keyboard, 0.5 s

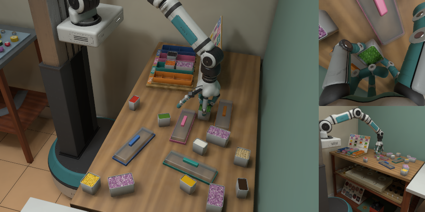R 215 899 1080, 1 100 0, 25 0 97, 52, tips 0 -37 147, 110 -36 130, 18 26 147, -19 26 147, 20 7 94. Base. Camera 954, 1 64 77, 100 -2 0

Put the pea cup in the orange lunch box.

> a36 r64 w72 q2 x15 thumb 0 9 -3 middle -2 -6 -1 ring 2 -6 -1
